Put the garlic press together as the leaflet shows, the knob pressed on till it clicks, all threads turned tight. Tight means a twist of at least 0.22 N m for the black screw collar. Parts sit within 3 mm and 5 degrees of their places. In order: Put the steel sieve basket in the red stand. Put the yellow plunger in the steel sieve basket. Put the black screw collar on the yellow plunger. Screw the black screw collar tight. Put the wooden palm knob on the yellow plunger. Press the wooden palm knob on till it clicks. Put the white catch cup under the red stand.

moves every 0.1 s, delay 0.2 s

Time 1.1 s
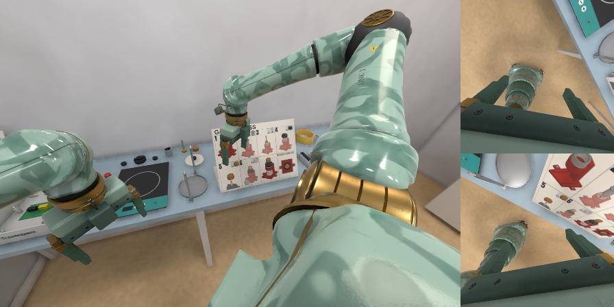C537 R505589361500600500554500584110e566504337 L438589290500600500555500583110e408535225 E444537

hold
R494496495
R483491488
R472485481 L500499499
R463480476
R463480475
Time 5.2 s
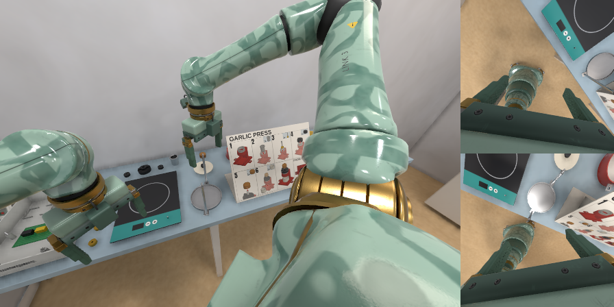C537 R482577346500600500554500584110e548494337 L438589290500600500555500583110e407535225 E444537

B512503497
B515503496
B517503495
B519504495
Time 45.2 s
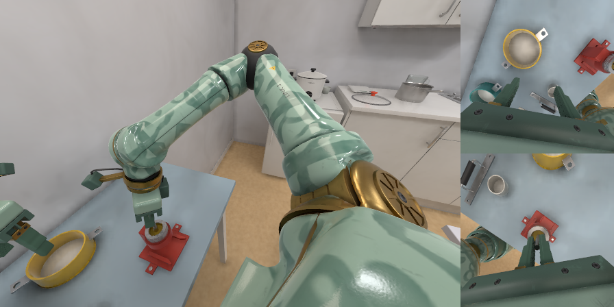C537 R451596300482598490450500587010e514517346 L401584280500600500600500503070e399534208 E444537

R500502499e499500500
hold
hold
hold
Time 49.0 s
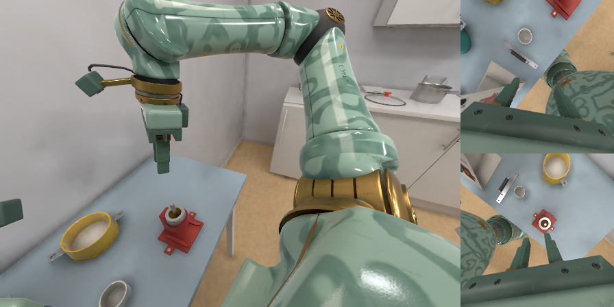C537 R466554308482598490450500587029e544503344 L452569247500600500600500503070e403509198 E444537

B495544532
B495548535
B495551537
B495553539
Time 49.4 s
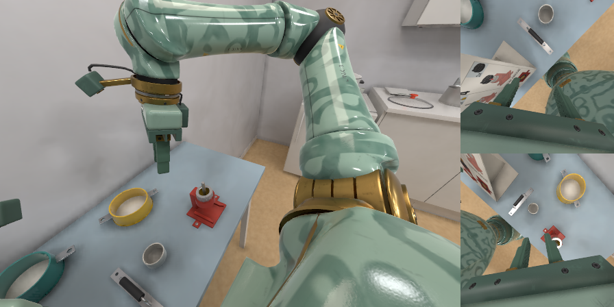C537 R466554308482598490450500587029e542503343 L452569247500600500600500503070e402509195 E444537

B494556541
B494559543
B494560544
B493562545
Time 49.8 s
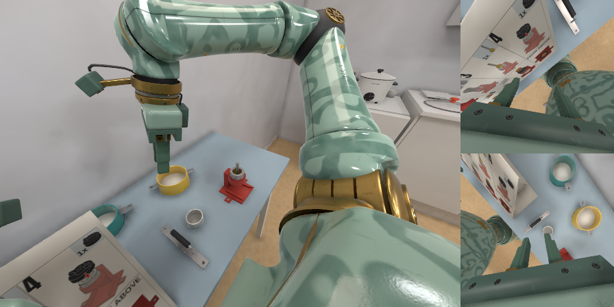C537 R466554308482598490450500587029e546503345 L452569247500600500600500503070e403509200 E444537

B493563546
B493563546
B493563546
B493562546
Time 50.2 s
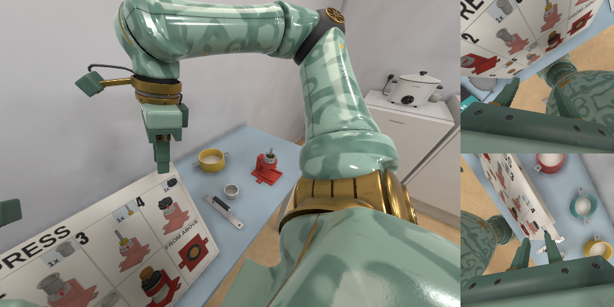C537 R466554308482598490450500587029e542503343 L452569247500600500600500503070e402509195 E444537

B493561545
B494559544
B494557542
B494555540
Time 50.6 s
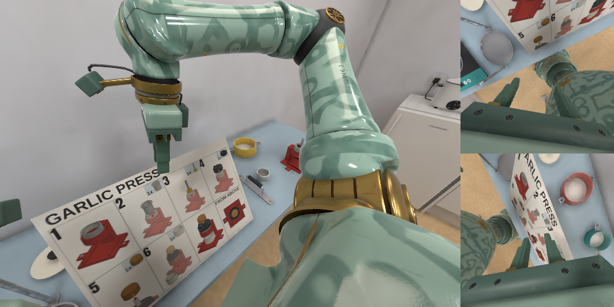C537 R466554308482598490451500587029e542503343 L452569247500600500600500503070e402510195 E444537

B495553539
B495549536
B496546533
B496542531
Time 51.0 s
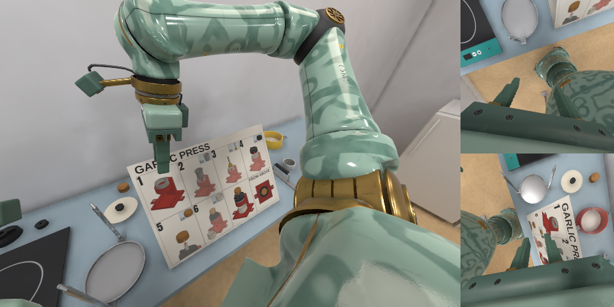C537 R466554308482598490451500587029e542503343 L452569247500600500600500503070e402510196 E444537

B496537528
B497533524
B498529520
B498524517
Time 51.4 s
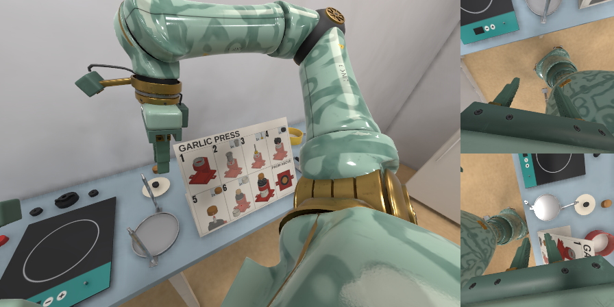C537 R466554308482598490451500587029e542503343 L452569247500600500600500503070e402510196 E444537

B498518514
B499513510
B500507505
hold
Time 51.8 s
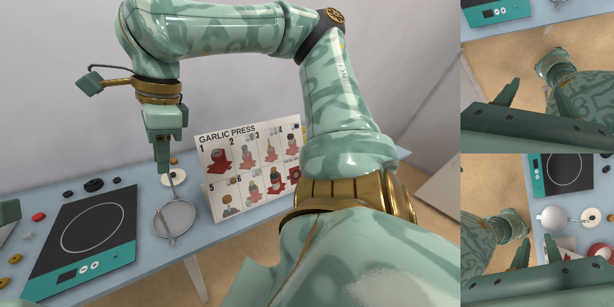C537 R466554308482598490451500587029e542503343 L452569247500600500600500503070e402510196 E444537

B501501500
B503502500
B505504500
B507506500
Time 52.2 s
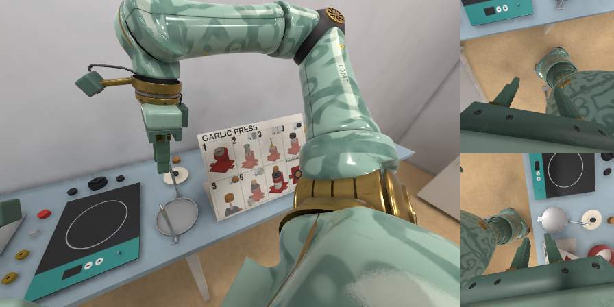C537 R466554308482598490451500587029e542503343 L452569247500600500600500503070e402509195 E444537

B508507500
B510508500
B512509500
B513511500
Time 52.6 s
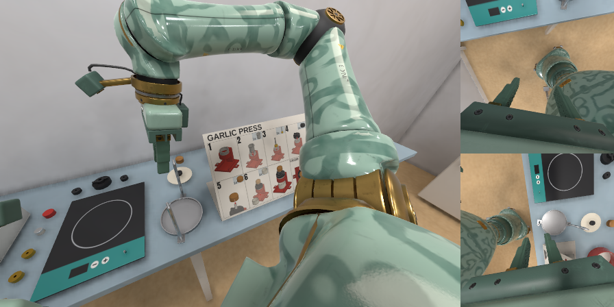C537 R466554308482598490451500587029e542503343 L452569247500600500600500503070e402509195 E444537

B515512500
B517513500
B518515501
B520516501
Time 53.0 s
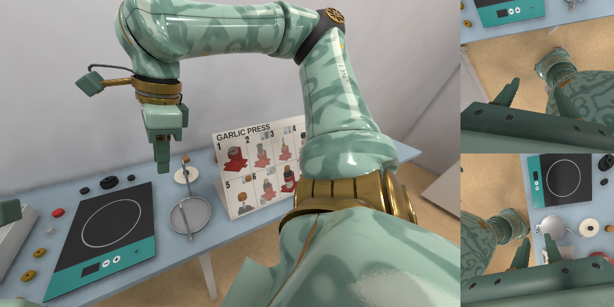C537 R466554308482598490451500587029e542503343 L452569247500600500600500503070e402509195 E444537

B521517500
B522518500
B524519500
B525520500
